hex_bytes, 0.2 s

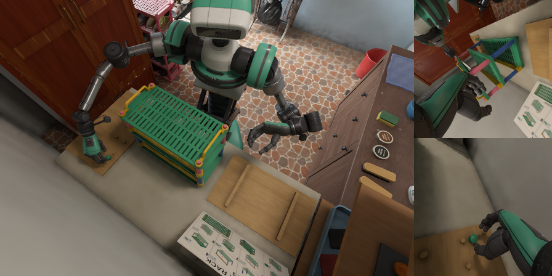R -510 942 390, 0 100 -1, 21 -1 -98, 38, tips 15 20 124, 23 74 126, 7 73 126, -10 40 66, -22 39 60. L 196 706 324, -67 22 -71, 65 -27 -71, 34, tips 15 -22 124, 21 -71 125, 4 -71 125, -13 -72 121, -27 -74 109. Base. Camera 1820, 1 89 46, 100 -1 0

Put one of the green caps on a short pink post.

7FF7FE80B8008008009AE800800800800800800800800800800800800800800800800800800800800800A63800800800800800800800800800800800800800800800800800800
